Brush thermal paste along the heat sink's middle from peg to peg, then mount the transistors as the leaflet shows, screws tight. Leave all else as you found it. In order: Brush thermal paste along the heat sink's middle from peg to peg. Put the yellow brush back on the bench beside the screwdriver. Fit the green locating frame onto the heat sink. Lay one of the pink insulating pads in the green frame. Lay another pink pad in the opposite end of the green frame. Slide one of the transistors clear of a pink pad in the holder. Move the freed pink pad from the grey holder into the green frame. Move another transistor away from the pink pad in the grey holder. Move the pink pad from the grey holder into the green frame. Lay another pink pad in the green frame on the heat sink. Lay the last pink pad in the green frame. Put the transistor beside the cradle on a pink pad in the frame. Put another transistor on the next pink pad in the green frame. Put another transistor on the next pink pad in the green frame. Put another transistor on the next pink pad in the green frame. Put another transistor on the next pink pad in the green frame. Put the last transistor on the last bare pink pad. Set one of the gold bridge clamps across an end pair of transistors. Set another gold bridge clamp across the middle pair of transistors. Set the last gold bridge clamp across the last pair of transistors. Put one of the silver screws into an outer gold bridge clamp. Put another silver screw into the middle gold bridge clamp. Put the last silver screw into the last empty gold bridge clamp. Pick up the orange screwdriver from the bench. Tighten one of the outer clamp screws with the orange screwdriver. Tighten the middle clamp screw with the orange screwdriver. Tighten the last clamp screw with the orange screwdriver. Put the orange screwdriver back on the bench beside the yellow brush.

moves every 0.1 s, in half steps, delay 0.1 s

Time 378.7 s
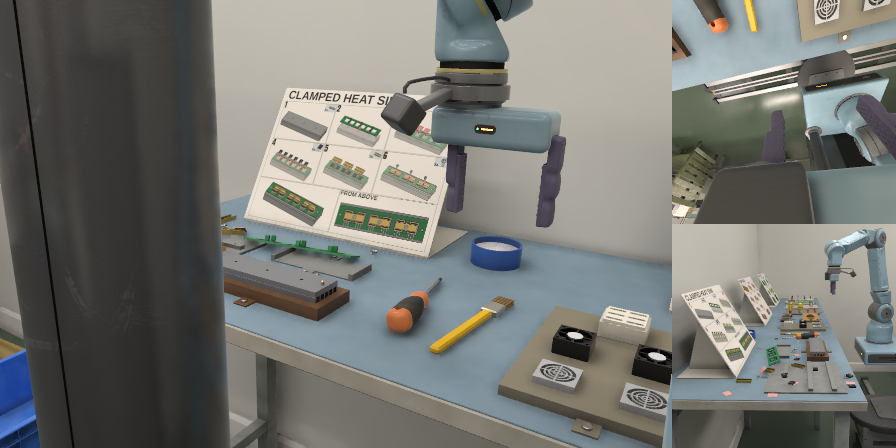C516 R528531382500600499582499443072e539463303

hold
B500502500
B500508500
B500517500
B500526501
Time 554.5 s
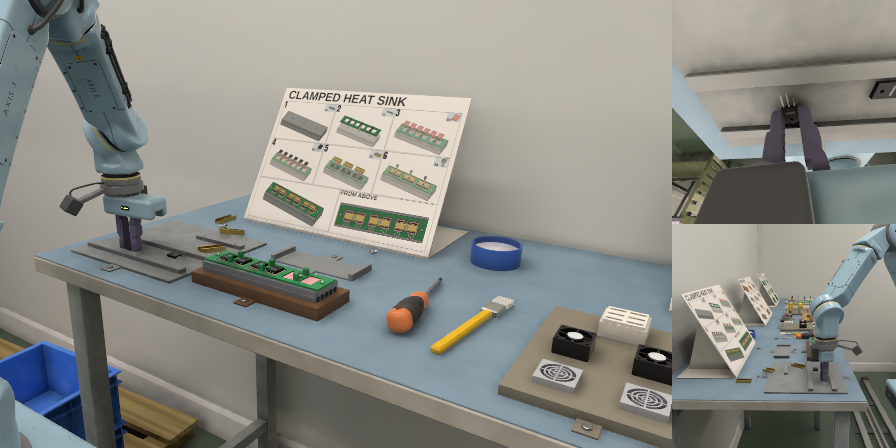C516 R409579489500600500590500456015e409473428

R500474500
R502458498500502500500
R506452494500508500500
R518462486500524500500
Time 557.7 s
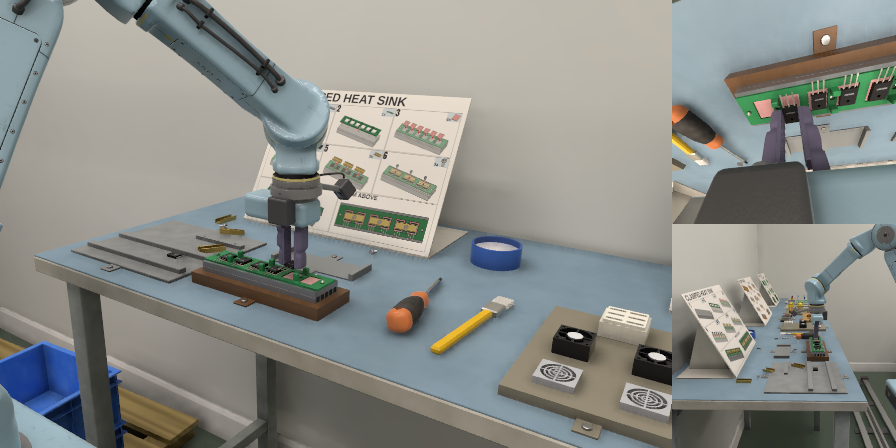C516 R485568439499600501417499556015e422470414

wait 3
R500500500500502500500
hold
hold
R500502500
R500504502
R500506502
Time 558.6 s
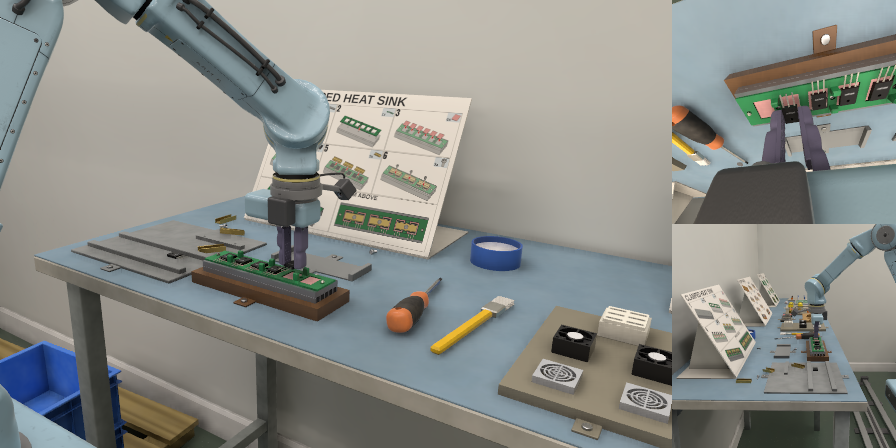C516 R485568439500600501418499557015e423470414

R500508500
R500508500
R500508500
R500510500
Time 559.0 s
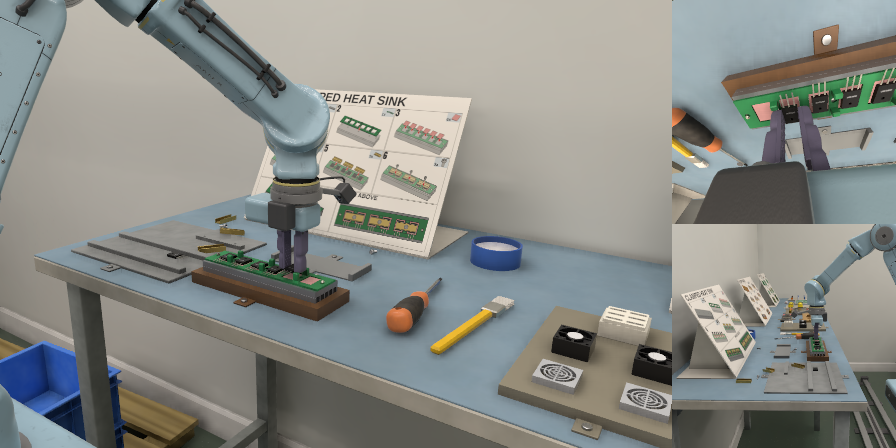C516 R485570439499600501418499557015e423471415

R500510500
R500506500
R500504500
hold
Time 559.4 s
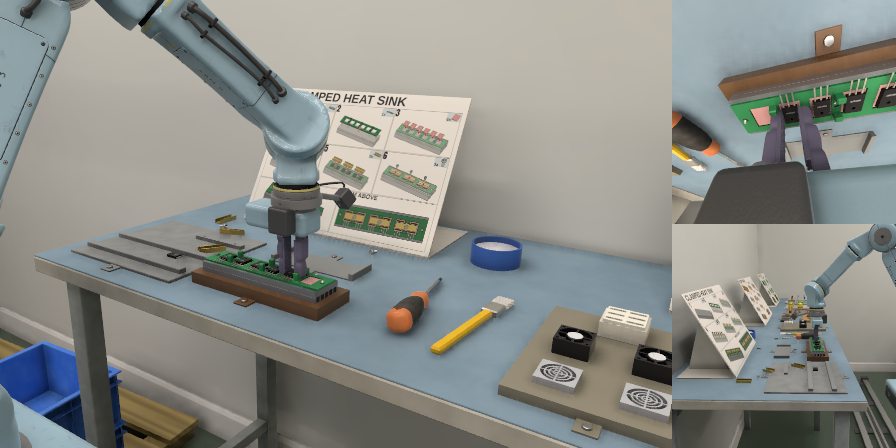C516 R485571439500600501418499557015e424471415

hold
R500500500498500500510
R500500500498500500505
hold
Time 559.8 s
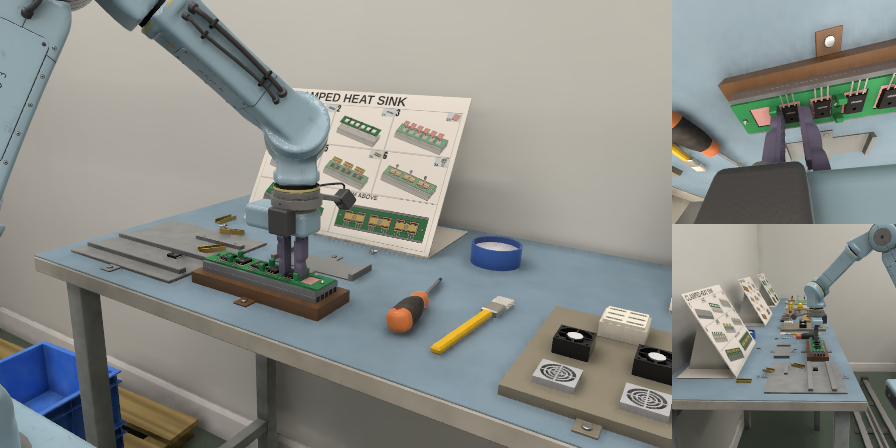C516 R485571439499600500418500557022e424471416

hold
hold
hold
R500490500
R500478498
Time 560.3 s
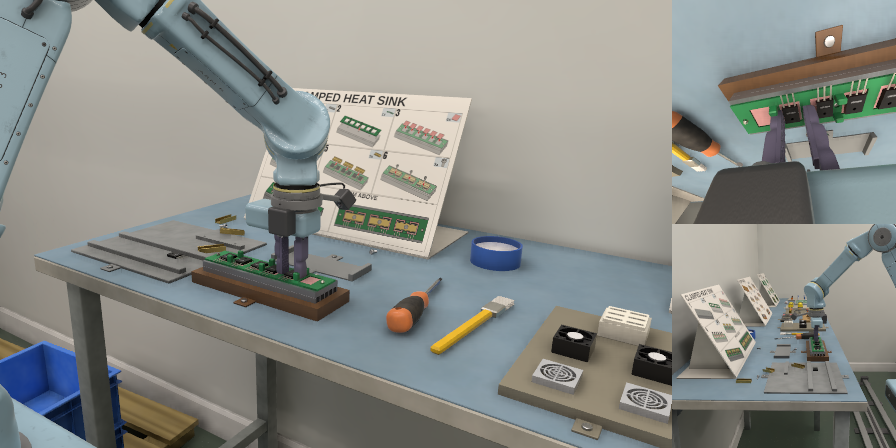C516 R485571439499600500418500557020e423471415

R500462500500498500500
R498450502500492500504
R490460506500476500500
R482480512500458502500
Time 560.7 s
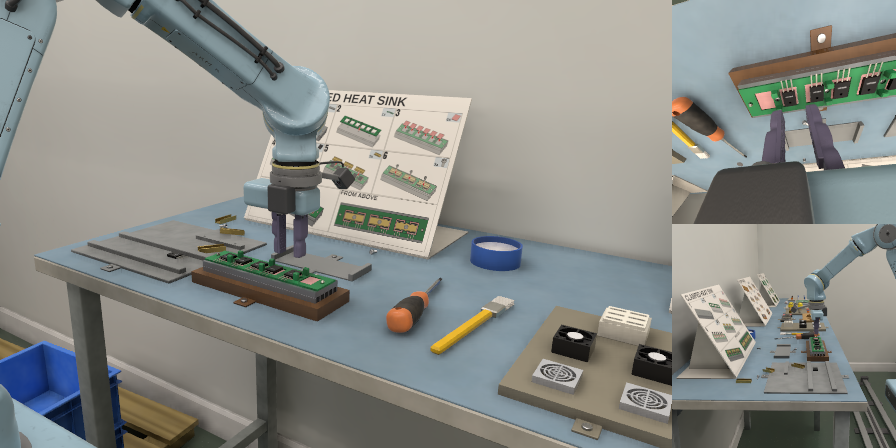C516 R484562440499600500413500549024e420469411

R476494520500438502500
R468498521500422500500
R462500523500412500500
R462500525500408502500
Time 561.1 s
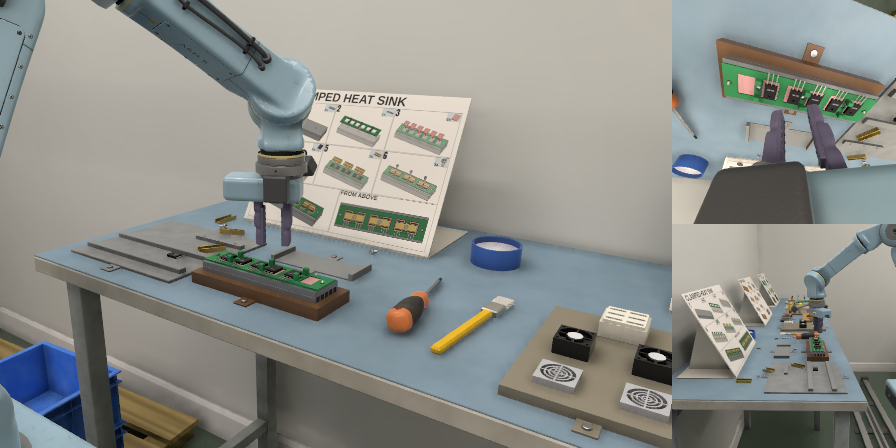C516 R478561445499600500400499496024e418467409

R462500525498406502500
R462500525498406500500
R462500525500406500500
R462500525500408502500
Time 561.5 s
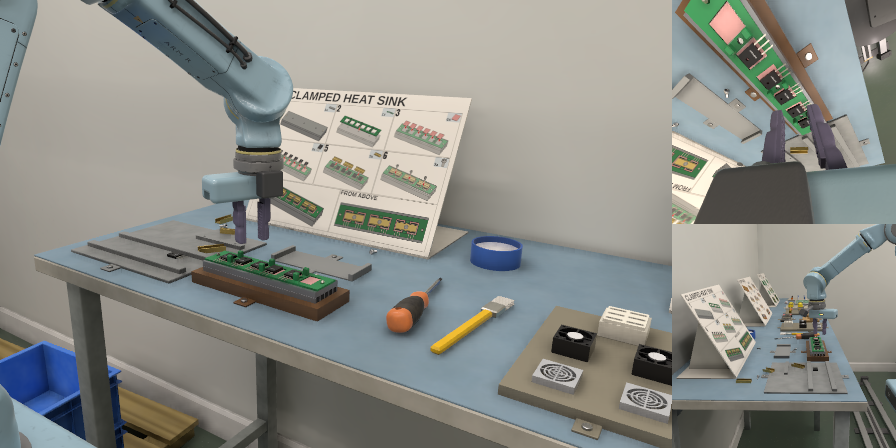C516 R469561450499600498427498431024e416466407

R462502525498408500500
R462502525498408500500
R462500525498406500500
R464500525498408500500
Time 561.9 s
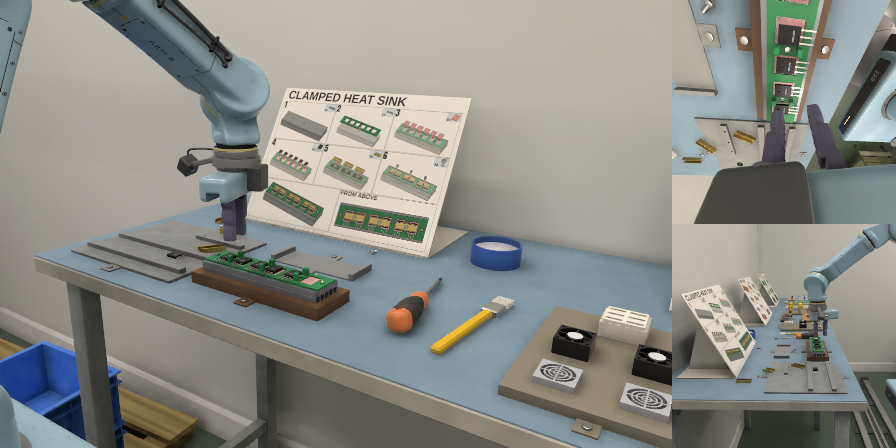C516 R461561456500600497490497401024e414466407

R462500525498410500500
R462500527498408500500
R462500527498406498500
R464500525500408498500
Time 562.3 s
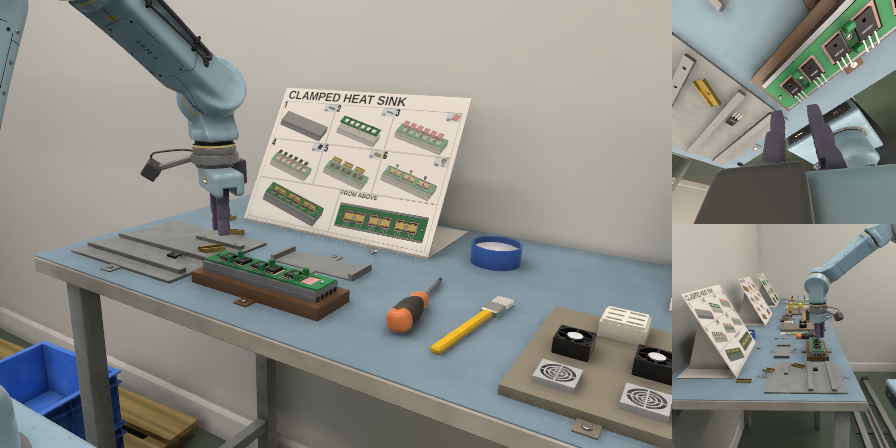C516 R453561462503600496557495418024e412466407

R462500525500408498500
R462500525498408498500
R462500527498408498500
R464500525500408500500
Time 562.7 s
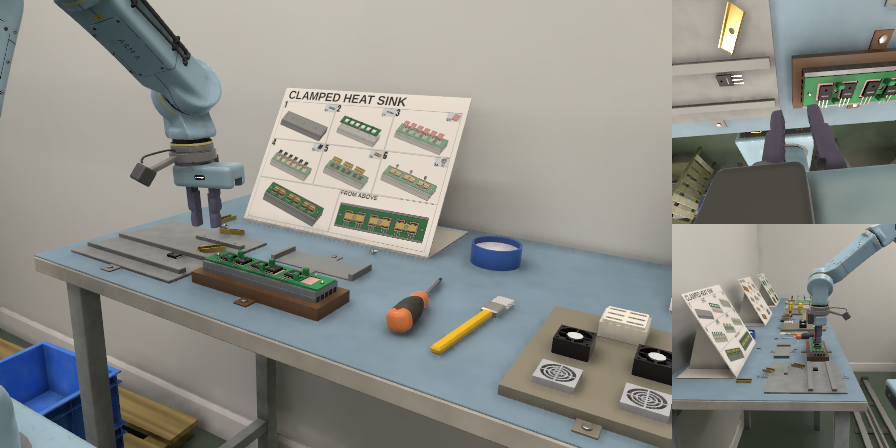C516 R444561468506600499597494475024e411465407

R464500525500408500500
R462500527500408498500
R462500527500410498500
R464502525500412498500
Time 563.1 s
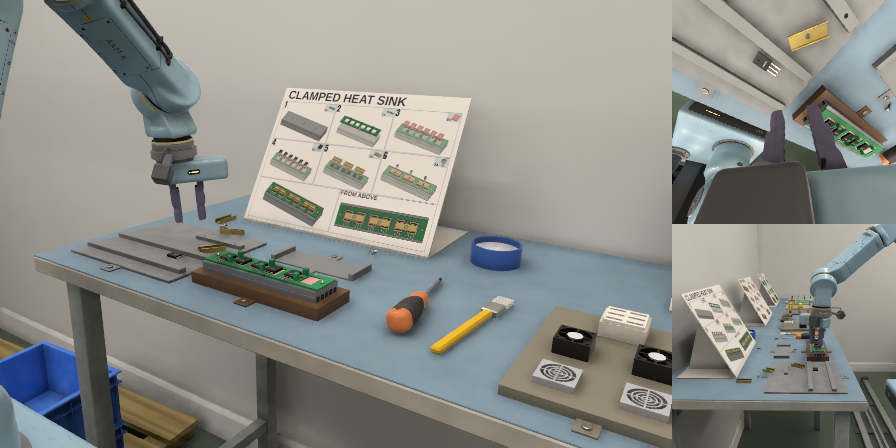C516 R436561474506600502590494543024e410465408

R468508521500422500500
R472516518500436500500e516506508
R484530512502460500500
R494540506502480500500
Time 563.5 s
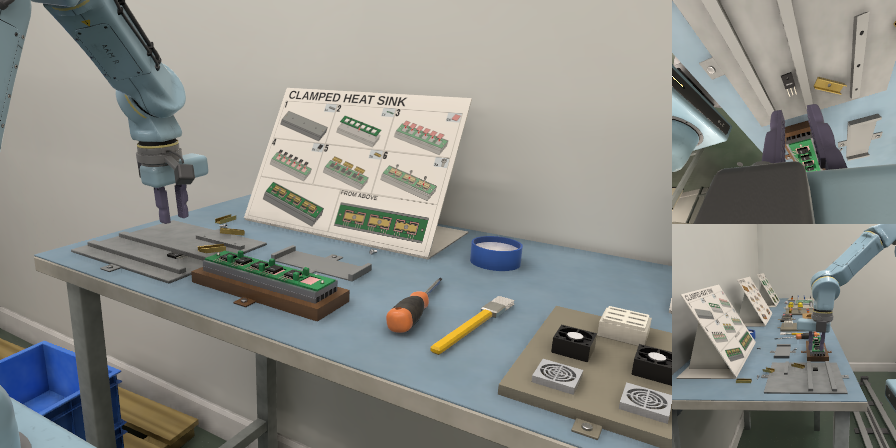C516 R431565478504600505560493579024e413467410

R496536504500492500500
R498524500
R500510500
hold
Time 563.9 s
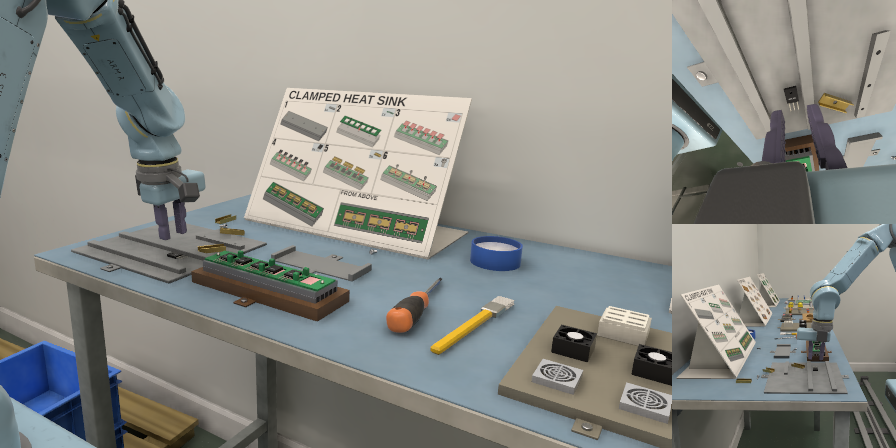C516 R430570478504600505557493582024e415468413

hold
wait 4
R502504500500500500476
R502508502498500502500
R504516506496500502500
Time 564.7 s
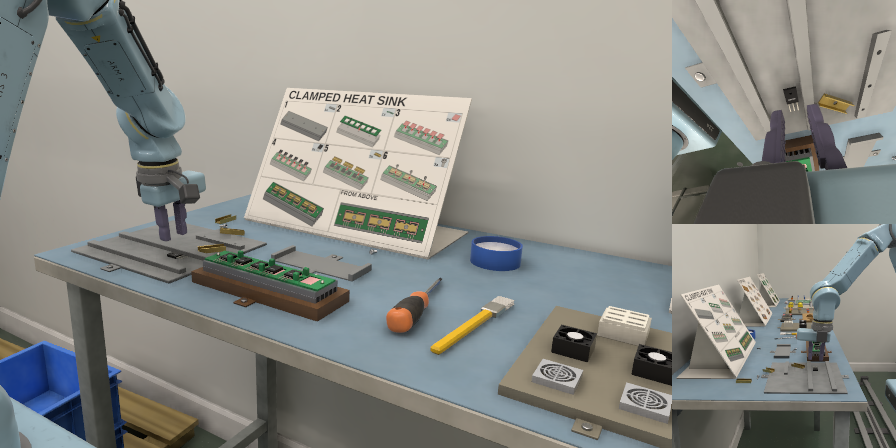C516 R430571478503600505558494582017e416468413

R504520508494500504500
R504520508494500504500
R504518506496500504500
R502516504
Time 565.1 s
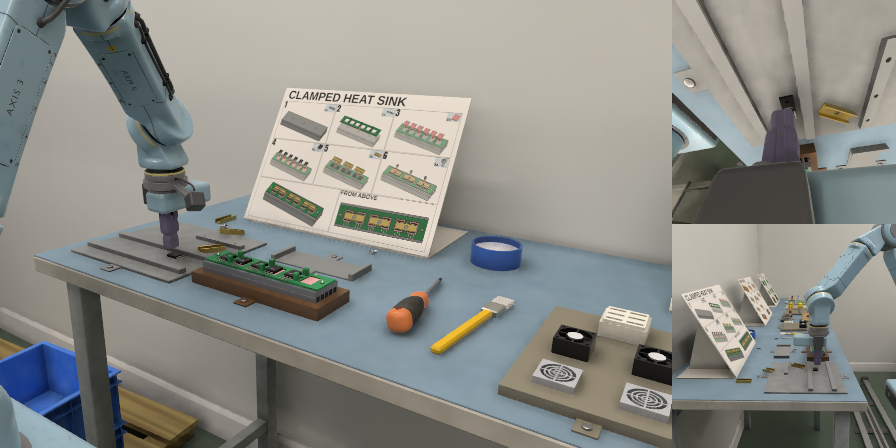C516 R431575480500600501558499582000e420471418

R502514502498500500500
R500512502
R500510502
R500508500
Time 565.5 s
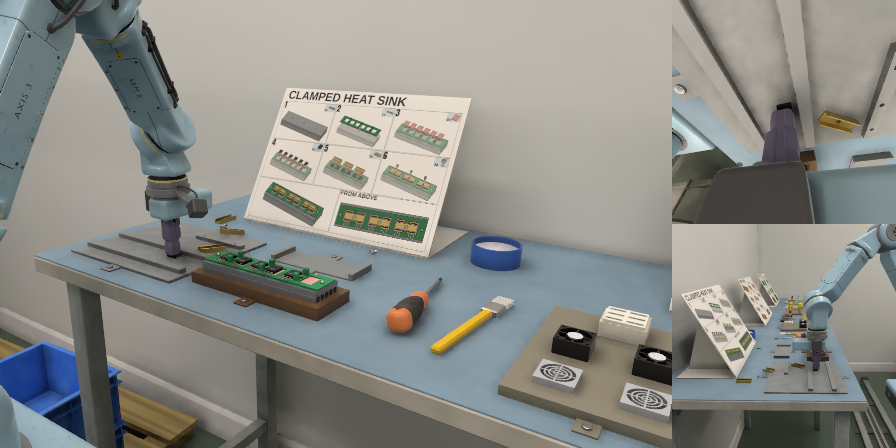C516 R431578480500600500558500582000e421472420

hold
R498506496
R496506492
R492506488
R492506488
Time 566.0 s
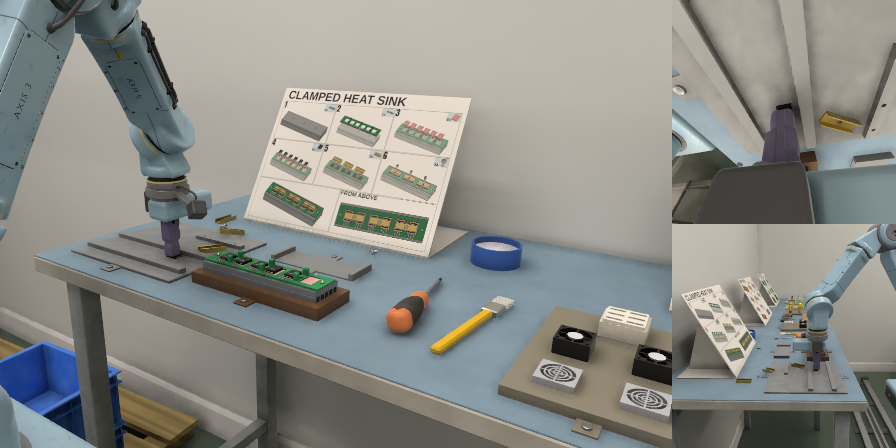C516 R431578479501600501558499582000e420472419

R494506490
R494504492
R496502494
R498496496500500502518
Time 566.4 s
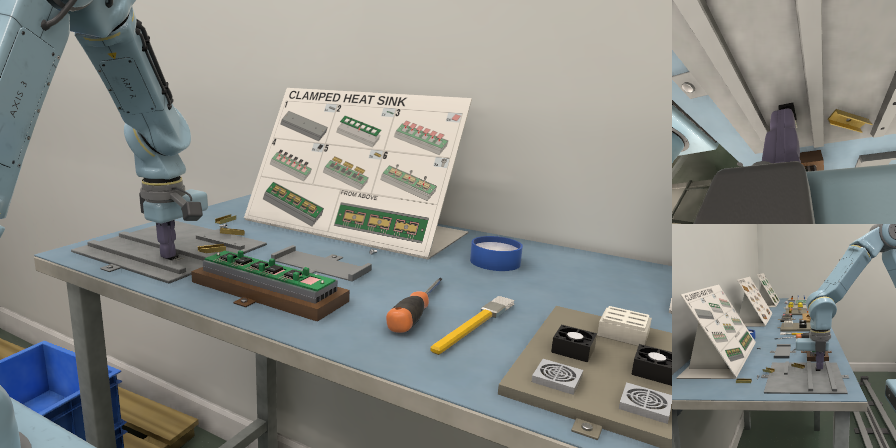C516 R430578478501600500558499582000e419471418

R498482498
R498470498
R496470494
R494478490500498500500
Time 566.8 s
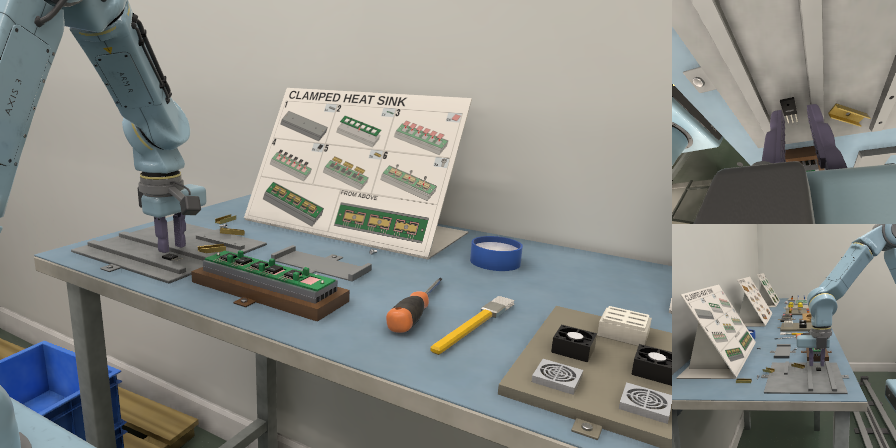C516 R429574477500600500558500582024e417469415

R494490492
R498496498
hold
hold
